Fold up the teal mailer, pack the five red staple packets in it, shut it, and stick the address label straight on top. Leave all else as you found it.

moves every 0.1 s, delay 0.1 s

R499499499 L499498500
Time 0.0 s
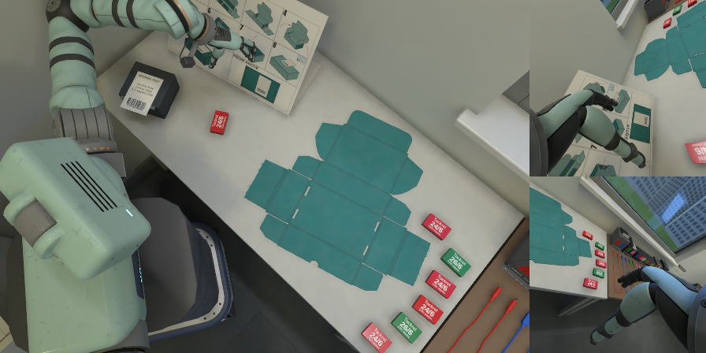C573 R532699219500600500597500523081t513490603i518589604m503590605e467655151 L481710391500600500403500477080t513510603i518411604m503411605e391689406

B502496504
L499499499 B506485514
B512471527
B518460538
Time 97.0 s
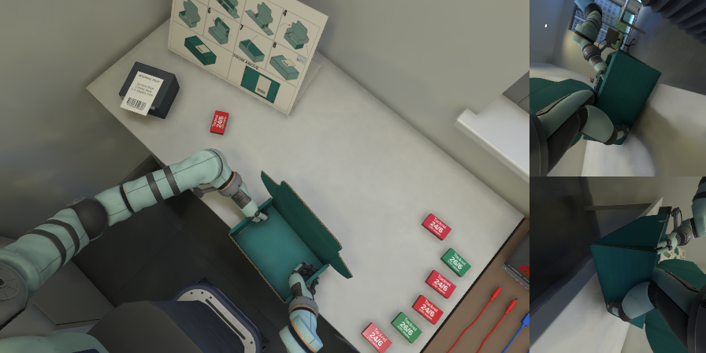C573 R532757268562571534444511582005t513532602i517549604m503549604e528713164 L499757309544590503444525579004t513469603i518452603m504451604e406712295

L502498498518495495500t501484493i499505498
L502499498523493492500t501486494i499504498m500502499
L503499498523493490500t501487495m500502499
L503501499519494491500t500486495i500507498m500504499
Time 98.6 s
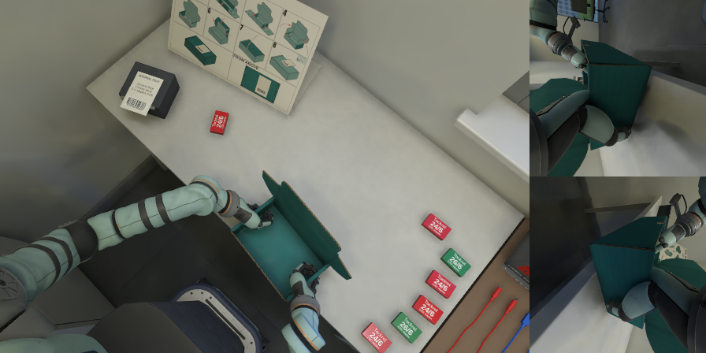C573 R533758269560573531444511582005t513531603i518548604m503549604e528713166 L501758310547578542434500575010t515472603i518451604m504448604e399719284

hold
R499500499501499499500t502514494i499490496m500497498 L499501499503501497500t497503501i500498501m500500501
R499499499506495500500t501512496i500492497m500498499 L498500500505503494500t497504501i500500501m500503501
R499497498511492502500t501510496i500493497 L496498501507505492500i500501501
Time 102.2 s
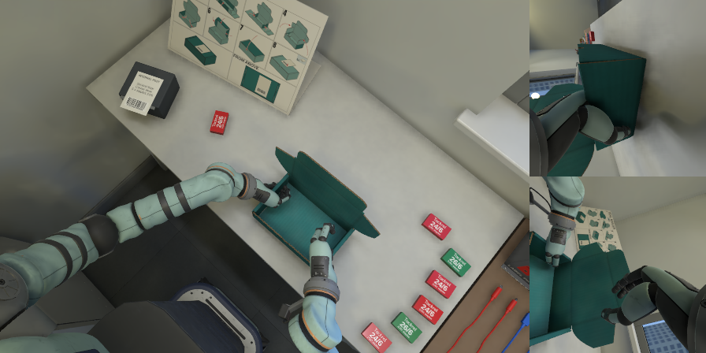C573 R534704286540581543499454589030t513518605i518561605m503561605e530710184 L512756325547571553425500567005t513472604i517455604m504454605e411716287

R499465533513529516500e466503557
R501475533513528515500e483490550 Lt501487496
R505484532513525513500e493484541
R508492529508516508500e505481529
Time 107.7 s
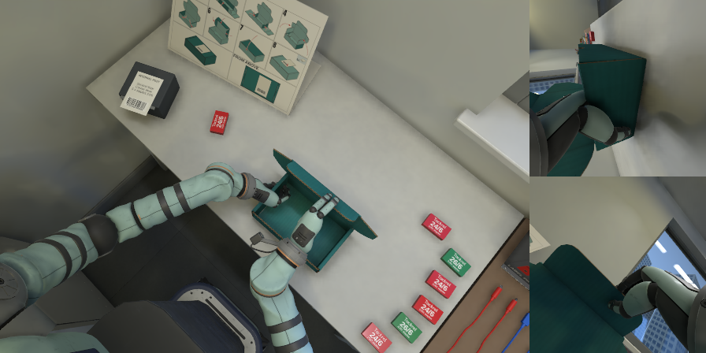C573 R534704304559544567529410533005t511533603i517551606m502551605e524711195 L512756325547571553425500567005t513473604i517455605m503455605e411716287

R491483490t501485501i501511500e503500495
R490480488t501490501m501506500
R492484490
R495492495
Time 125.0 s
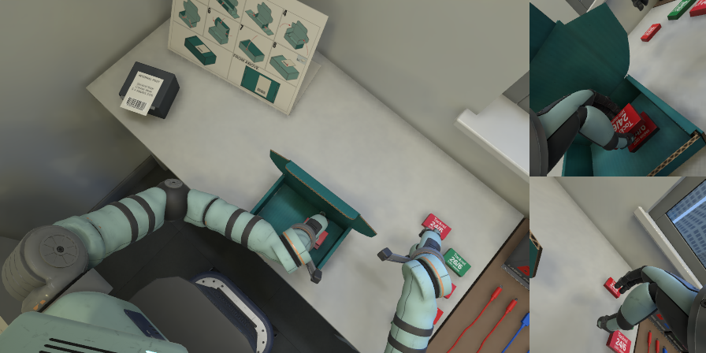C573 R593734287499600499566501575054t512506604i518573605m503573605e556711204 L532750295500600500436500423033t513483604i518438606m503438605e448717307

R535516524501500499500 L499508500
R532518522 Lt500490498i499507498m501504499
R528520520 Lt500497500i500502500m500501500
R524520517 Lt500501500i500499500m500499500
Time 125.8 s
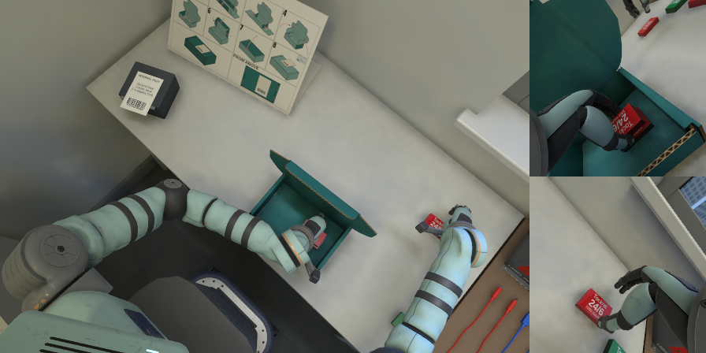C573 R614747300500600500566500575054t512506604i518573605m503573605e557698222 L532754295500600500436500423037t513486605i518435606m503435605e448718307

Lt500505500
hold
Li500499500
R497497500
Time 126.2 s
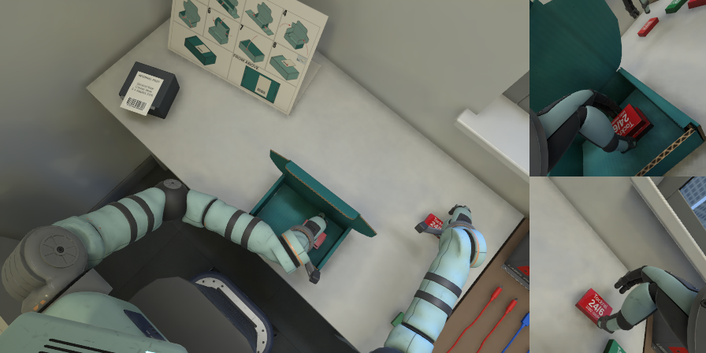C573 R614747300500600500566500575054t512506604i518573605m503573605e557698222 L532754295500600500436500423047t513490605i518430606m503431605e448718307

hold
hold
hold
hold
L498495500t500503500i500498500m500497500
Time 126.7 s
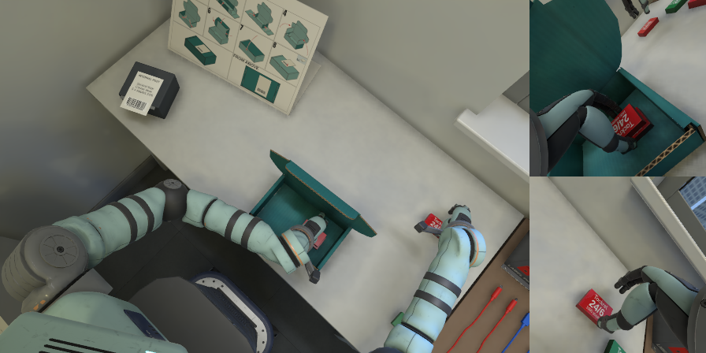C573 R614747300500600500566500575054t512506604i518573605m503573605e557698222 L532754295500600500436500423047t513491605i518430606m503431605e448718307

L497474500i500497500
L494454500t500503500m500497500e505496501
R498497499 L481453507498503503500e497497507
L467463515496506506500e485500512
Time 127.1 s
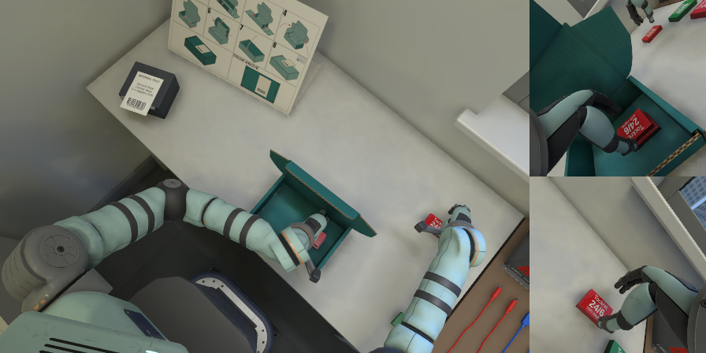C573 R614747300500600500566500575054t512506604i518573605m503573605e557698222 L530741295500600499436499424053t513493605i518428606m503428605e448717308

L460476520494509508500e476501516
L456486521493511510500e471500518
L453492521492511510500
L451494522492511511500
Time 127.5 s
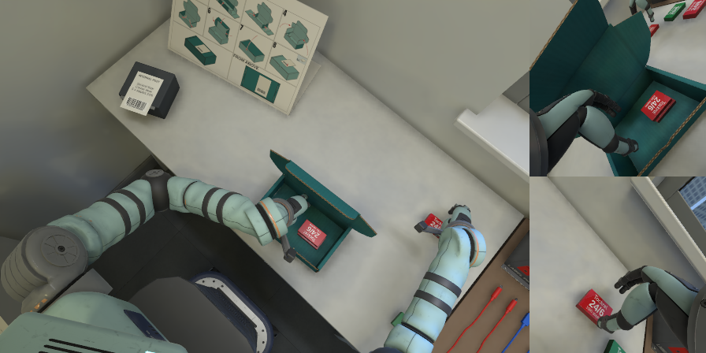C573 R614747301500600500566500575054t512506604i518573605m503573605e557698222 L512732303487599491426484434054t513494605i518427606m503427605e435717315

L447495523492512511500
L444496524492512511500
L440498525492511511500e449488517
L441498524493510510500e450490510
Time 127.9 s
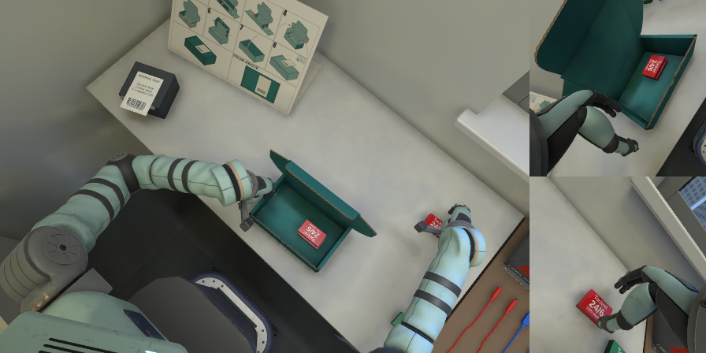C573 R614747301500600500566500575054t512506604i518573605m503573605e557698222 L489730313471594483420466451054t513494605i518427606m503427605e414713324

L461498515496507506500
hold
hold
hold
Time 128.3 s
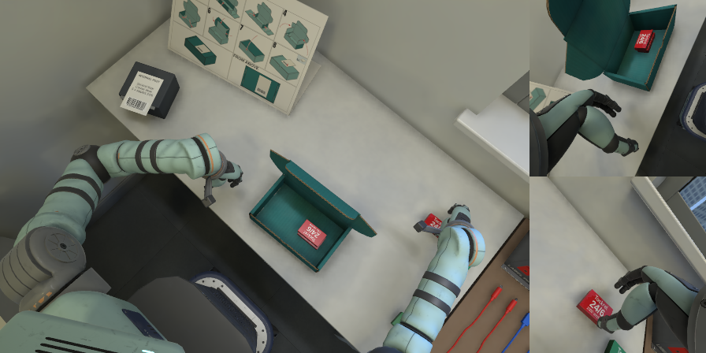C573 R613747301500600500566500575054t512506604i518573605m503573605e557698222 L475730319463591481418459459054t513494605i518427606m503427605e406711325

hold
hold
R499498498
hold
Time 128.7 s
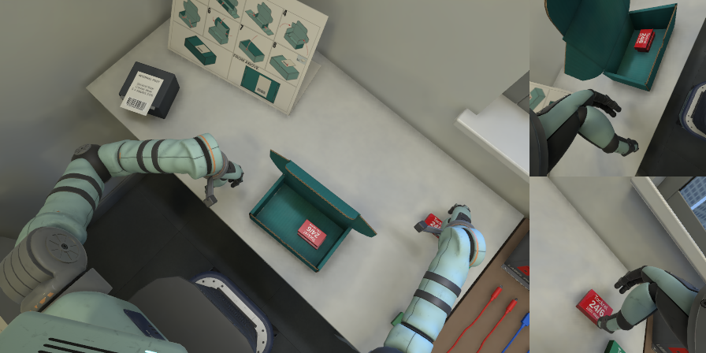C573 R614747301500600500566500575054t512506604i518573605m503573605e557698222 L475730319463591481419458459054t513494605i518427606m503427605e406711325

hold
hold
R498514498500501500500
R497529498
R497526498
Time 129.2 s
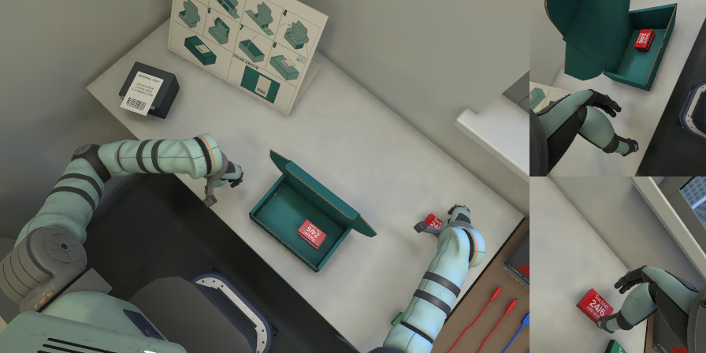C573 R613752300500600500567500575054t512506604i518573605m503573605e555698224 L475730319463591481419458459054t513494605i518427606m503427605e406711325

R498515499
R499506499
hold
hold
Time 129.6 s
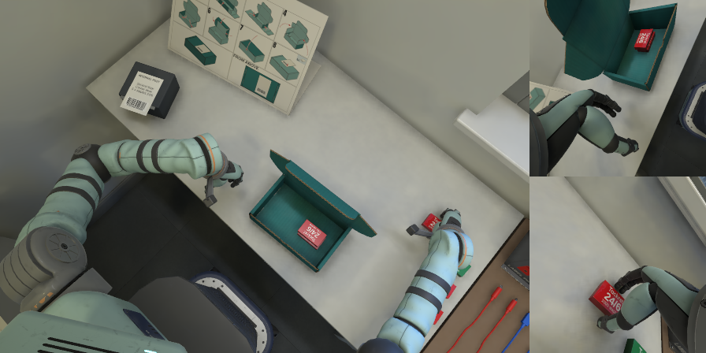C573 R613759300500600500567500575054t512506604i518573605m503573605e554698226 L475730319463591481419458459054t513494605i518427606m503427605e406711325

Rt500504500i500497500m500497500
Rt500509500i500492500m500492500
Rt500512500i500488500m500488500
Rt500512500i500488500m500488500
Rt500504500i500495500m500495500
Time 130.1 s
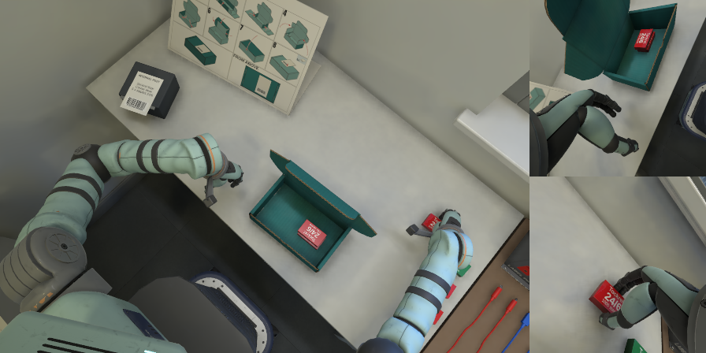C573 R613759300500600500567500575036t513515604i518564605m503564605e554698226 L475730319463591481419458459054t513494605i518427606m503427605e406711325

Rt500503499i500499499m500501499
Rt501509498i500497499m500500499
Rt501513498i500494499m500498499
R498496498i500493499m500496499
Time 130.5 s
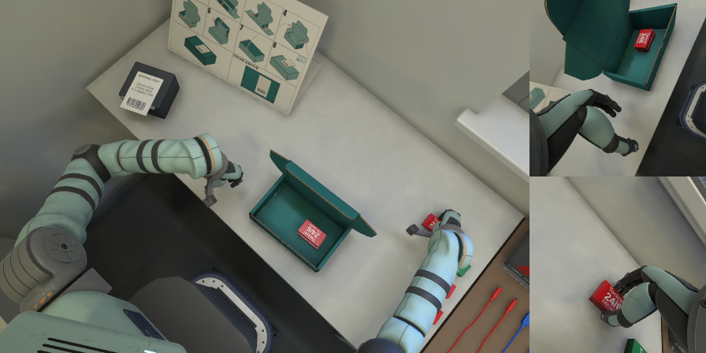C573 R613759300500600500567500574034t513517604i518563605m503564605e554698226 L475730319463591481419458459054t513494605i518427606m503427605e406711325

R498491498t501512498i500490499m500494499
R499483498t501512498i500490498m500493499
R499470498
R499463498t500513497
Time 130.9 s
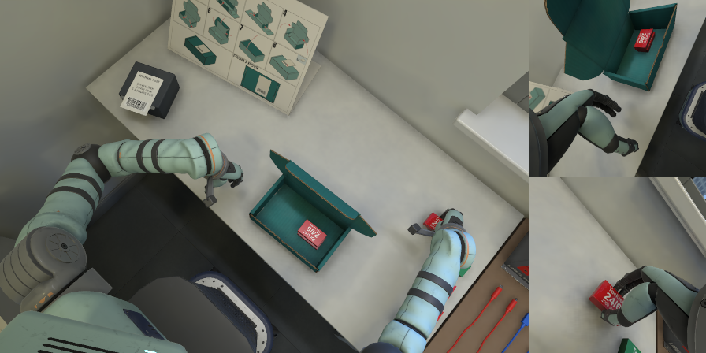C573 R613752300500600500567500574033t513516604i518562605m503562605e556699222 L475730319463591481419458459054t513494605i518427606m503427605e406711325

R499474498
R499489499
L499499500
hold
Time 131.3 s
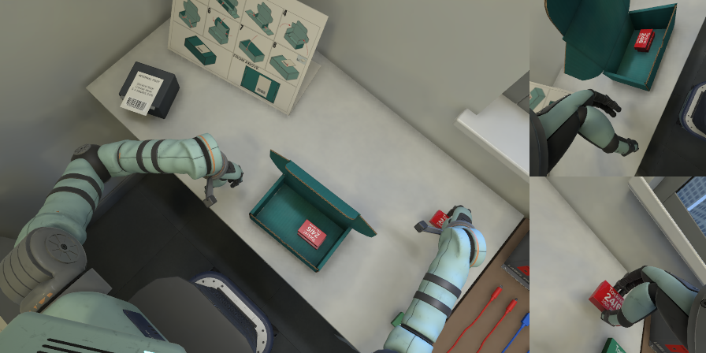C573 R613745300500600500567500574033t512516604i518561605m503562605e557699221 L475730319463591481419458459054t513494605i518427606m503427605e406711325

hold
hold
R484488490
R469478481
R462476475
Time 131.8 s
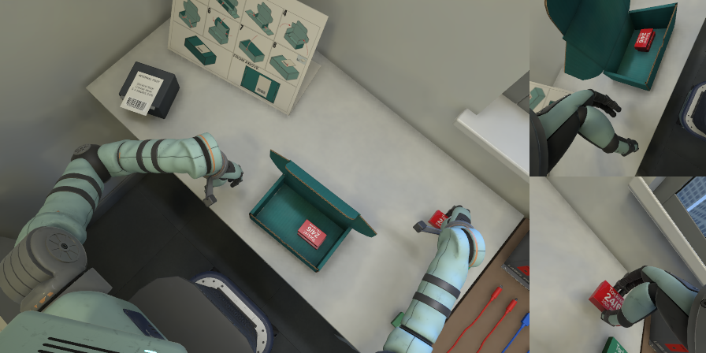C573 R609742298500600500567500575033t512516604i518561605m503562605e557705214 L475730319463591481419458459054t513494605i518427606m503427605e406711325

R460478473
R458481472500499501500e495519471
R455484472e494518472
R452490467
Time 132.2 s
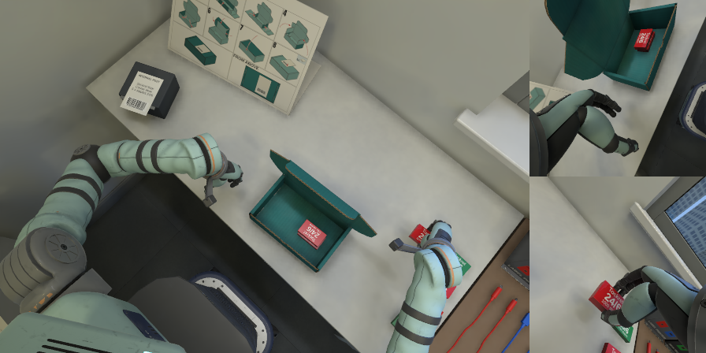C573 R591734286501600501566499575033t512516604i518561605m503562605e554714200 L475730319463591481419458459054t513494605i518427606m503427605e406711325

R449496463499499501500
R448498461
R449499464t502514497
R457499480499499501500
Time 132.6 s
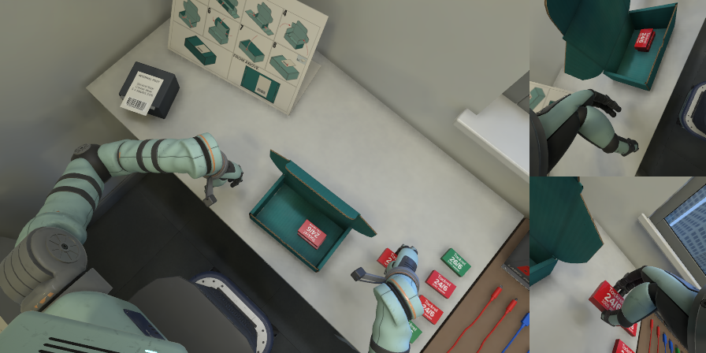C573 R570732271501600501566499575033t512516604i518561605m503562605e546724186 L475730319463591481419458459054t513494605i518427606m503427605e406711325

R465500498
R465501516 L500499500
R462500528
R460500534500499500500
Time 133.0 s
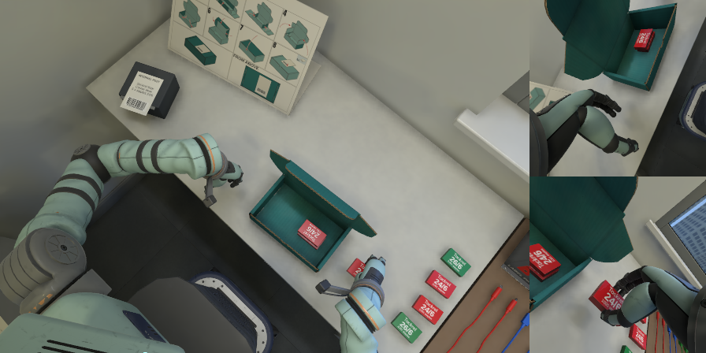C573 R553733272500600500565500576033t513516604i518561605m503562605e540727193 L475730319463591481419458459054t513494605i518427606m503427605e406711325

R460501535
R464502531
R470505526501499501500
R478514523
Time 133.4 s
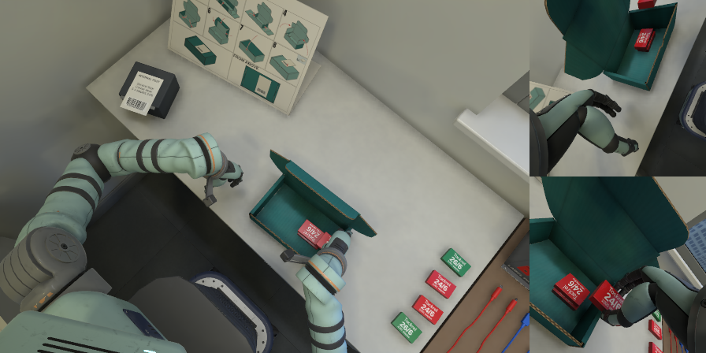C573 R537734287500600500564500577033t513516604i518561605m503562605e532728207 L475730319463591481419458459054t513494605i518427606m503427605e406711325

R485522519
R492524512e504497501
R498523504e507498495
R500520500e506499493
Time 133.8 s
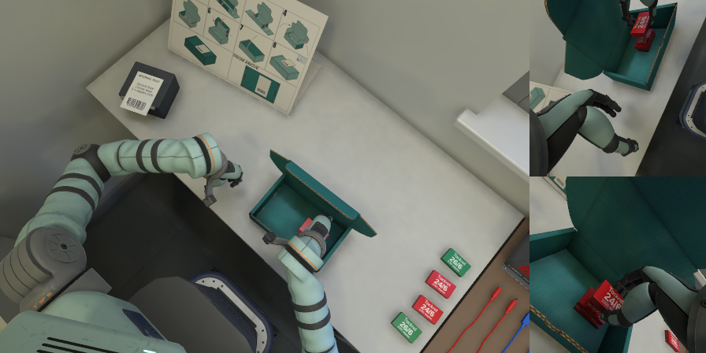C573 R531744295500600500564500577033t513516604i518561605m503562605e533728209 L475730319463591481419458459054t513494605i518427606m503427605e406711325

R500516499
R501508499
R500501499500500499500t500511498i499494499m501496499
R500499499t500504500i500498500m500499500
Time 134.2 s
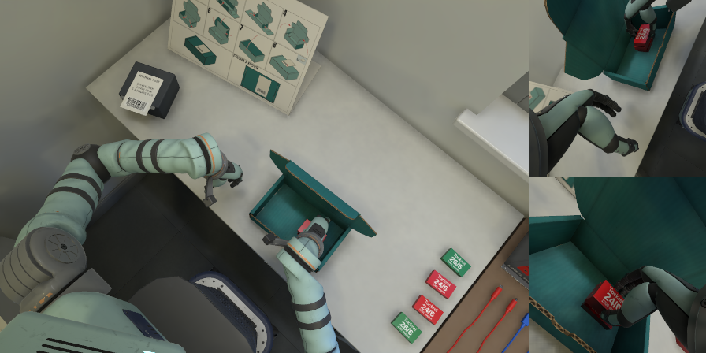C573 R531750295500600500564500577033t513516604i518561605m503562605e533728207 L475730319463591481419458459054t513494605i518427606m503427605e406711325

Rt500499500i500501500m500501500
Rt500499500i500501500
Rt500498500i500502500m500502500
Rt500498500i500502500m500503500
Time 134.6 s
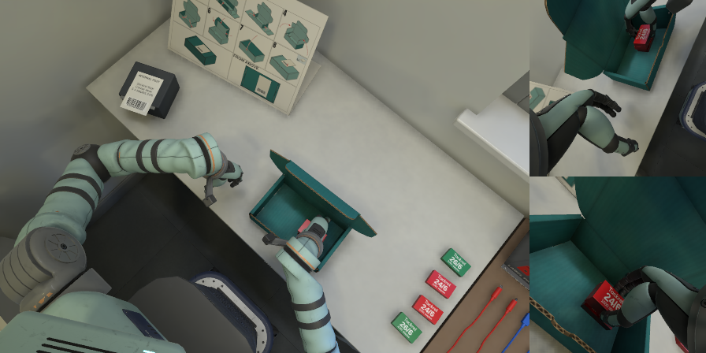C573 R531750295500600500564500577037t513514604i518563605m503563606e533728207 L475730319463591481419458459054t513494605i518427606m503427605e406711325

Rt500495500i500505500m500506500
Ri500505500
Rt500497500
hold
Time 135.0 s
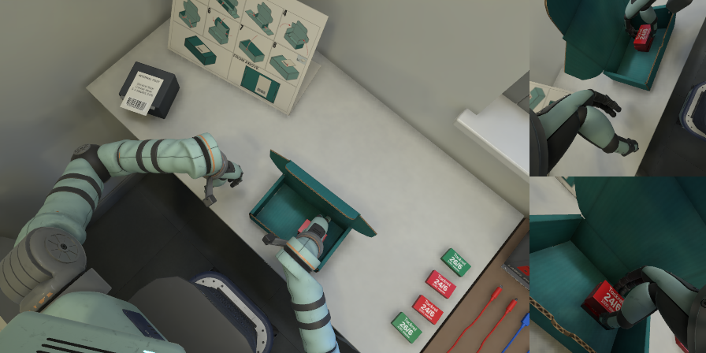C573 R531750295500600500564500577046t513510605i518568605m503569606e533728207 L475730319463591481419458459054t513494605i518427606m503427605e406711325

hold
hold
R500495498t500498500i500502500m500502500
R501476495t500497500i500504500m500503500
R503459491i500503500
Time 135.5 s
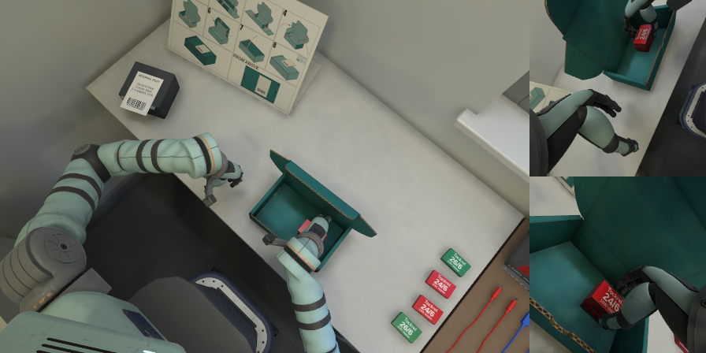C573 R532746294500600500564500577050t513508605i518571605m503571606e533728208 L475730319463591481419458459054t513494605i518427606m503427605e406711325

R513461480e502499498
R525472470e510500485
R534483464e515500474
R540491461e519498466 L501498498500500501500
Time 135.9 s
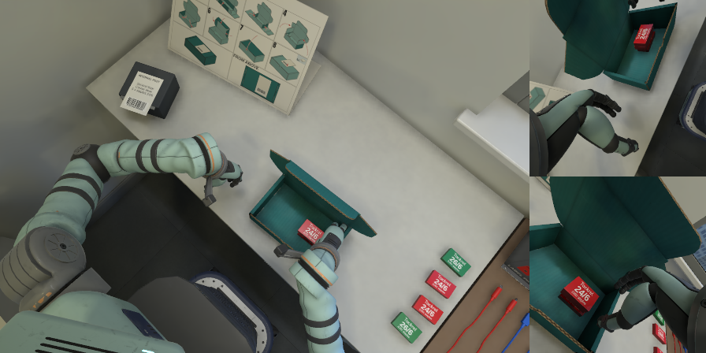C573 R541733283500600500564500577053t513507605i518572605m503572606e536728202 L475730319463591481419458459054t513494605i518427606m503427605e406711325

R543495461e521494461
R544497461 L500498499500500500500
R544499464500501500500
R544501468 L499499499
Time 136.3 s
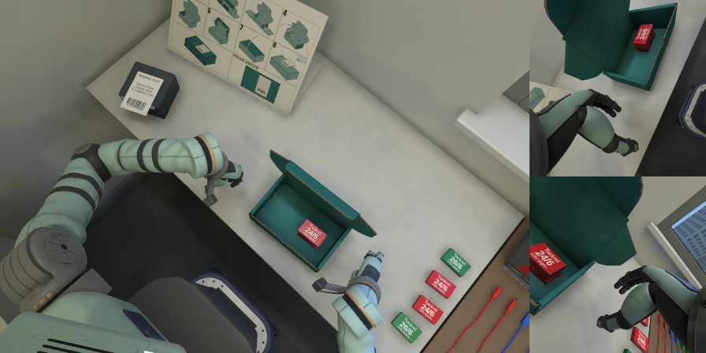C573 R561732267500600501564499577053t513507605i518572605m503572606e544725184 L475730319462591481419458459054t513494605i518427606m503427605e406711325

R546503474499501500500
R548506479
R547508483
R544510484
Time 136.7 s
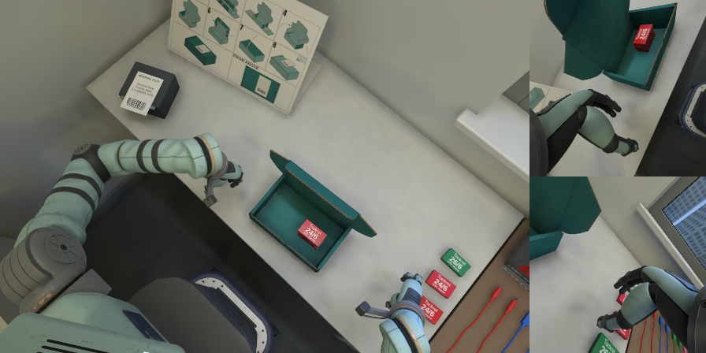C573 R581735257500600500565500576053t513507605i518572605m503572606e549720173 L475730319462591481419458459054t513494605i518427606m503427605e406711325

R540514484
R535517484
R531520486e499500496
R527520488e498502500
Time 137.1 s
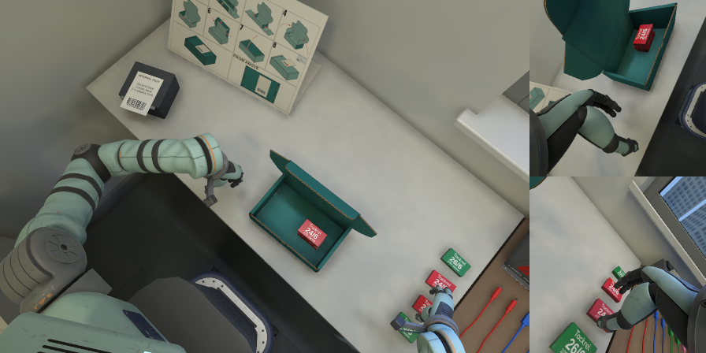C573 R598743250500600500565500576053t513507605i518572605m503572606e551718169 L475730319462591481419458459054t513494605i518427606m503427605e406711325

R515512493
R504503497
hold
hold
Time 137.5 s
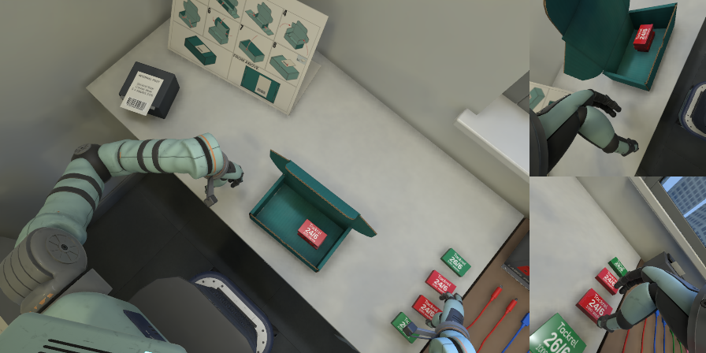C573 R602747249500600500565500576053t513507605i518572605m503572606e550718169 L475730319462591481419458459054t513494605i518427606m503427605e406711325

hold
hold
R499499501
hold
hold
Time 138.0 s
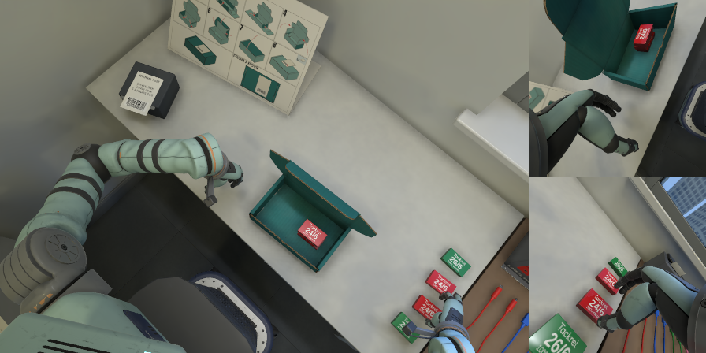C573 R602747249500600500565500576053t513507605i518572605m503572606e550718170 L475730319462591481419458459054t513494605i518427606m503427605e406711325

hold
R498515500
R498530501
R498526500
R499516500
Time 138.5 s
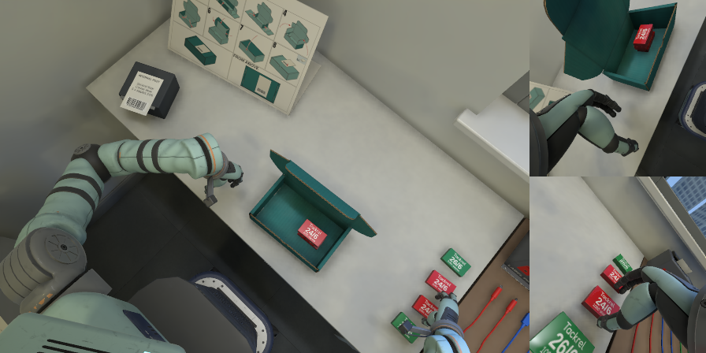C573 R602756249500600500565500576053t513507605i518572605m503572606e547721170 L475730319462591481419458459054t513494605i518427606m503427605e406711325

hold
R499500499
hold
Rt500506500i500494500m500494500
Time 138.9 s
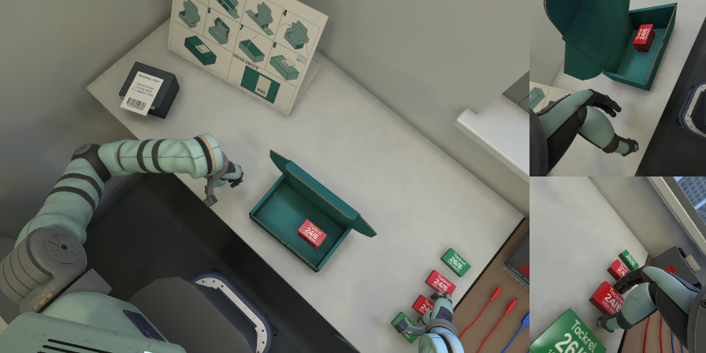C573 R602759249500600500565500576053t513507605i518572605m503572606e547721170 L475730319462591481419458459054t513494605i518427606m503427605e406711325

R499499500t500511500i500489500m500489500
Rt500512500i500488500m500488500
Rt500511500i500489500m500489500
Rt500499500i500499500m500499500
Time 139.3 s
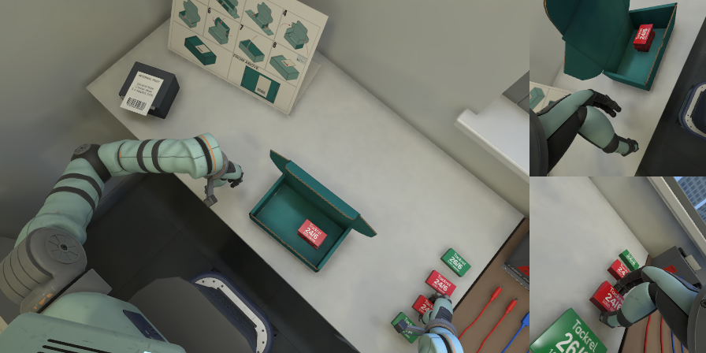C573 R602759249500600500565500576035t513515605i518562606m503562606e547721170 L475730319462591481419458459054t513494605i518427606m503427605e406711325

Rt500505499i499498499m500499499
Rt501511497i499495498m501498498
Rt501515497i499492498m501496498
R499494500t501513498
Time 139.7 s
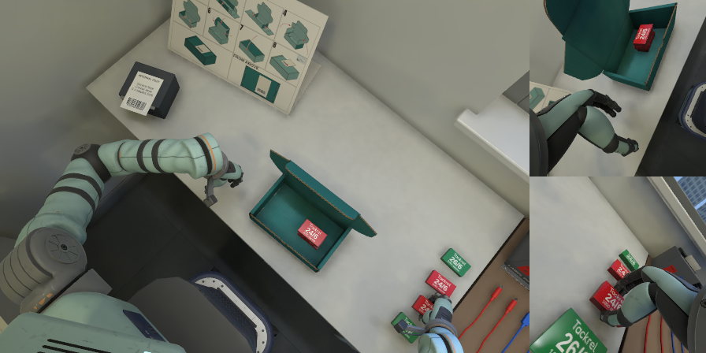C573 R602759249500600500565500576034t513516604i517562605m503562605e547721170 L475730319462591481419458459054t513494605i518427606m503427605e406711325

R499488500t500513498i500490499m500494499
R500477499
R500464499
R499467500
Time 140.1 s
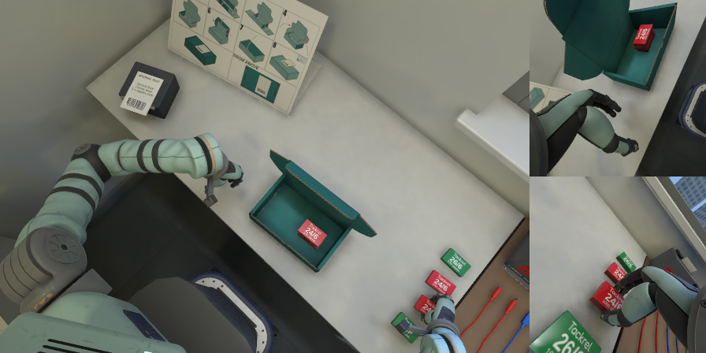C573 R602752249500600500565500576033t513516605i518561606m504561605e549719170 L475730319462591481419458459054t513494605i518427606m503427605e406711325

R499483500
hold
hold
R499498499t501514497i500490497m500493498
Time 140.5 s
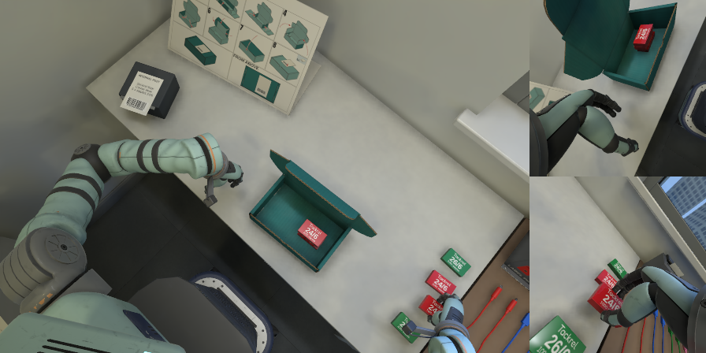C573 R602746249500600500565500576023t513522604i518556605m504558605e551718170 L475730319462591481419458459054t513494605i518427606m503427605e406711325

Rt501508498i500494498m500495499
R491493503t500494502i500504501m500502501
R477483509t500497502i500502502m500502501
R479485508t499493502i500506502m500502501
